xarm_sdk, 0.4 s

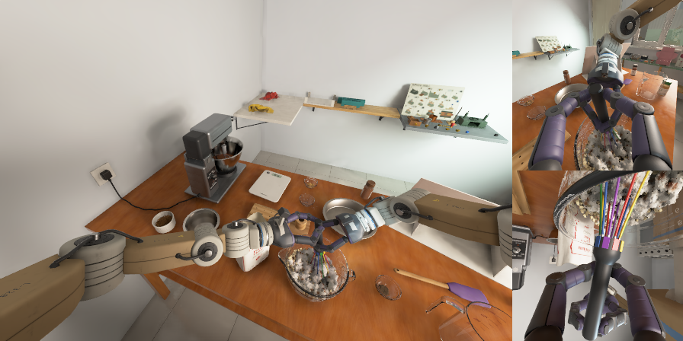R 432 -166 192, -14 87 -48, -99 -16 0, 0, tips 0 -3 139, 0 6 144. L 434 -163 272, 31 -94 -16, -95 -32 4, 15, tips 0 15 145, 0 -16 147. Base. Head 1 38. Camera 103 1 726, 79 2 -62, 3 -100 0
right.set_servo_cartesian([431.5, -166.4, 191.8, -179.7, 61.2, -80.5])
right.set_gripper_position(0)
right.move_thumb(0.0, -3.1, 139.4)
right.move_index(0.0, 6.4, 143.7)
left.set_servo_cartesian([434.5, -162.8, 272.1, 167.2, -80.6, -58.6])
left.set_gripper_position(100)
left.move_thumb(0.0, 15.0, 144.9)
left.move_index(0.0, -16.4, 147.0)
base.move(0.0, 0.0, 0.0)
head.move(1.4, 37.9)

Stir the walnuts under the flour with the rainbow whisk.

right.set_servo_cartesian([432.1, -167.9, 192.4, -179.7, 61.1, -80.6])
right.set_gripper_position(344)
right.move_thumb(0.0, -32.6, 144.5)
right.move_index(0.0, 34.5, 148.7)
left.set_servo_cartesian([434.5, -162.1, 271.3, 170.4, -80.7, -61.6])
left.set_gripper_position(0)
left.move_thumb(0.0, -11.3, 131.8)
left.move_index(0.0, 28.4, 114.1)
base.move(-0.1, 0.1, 0.0)
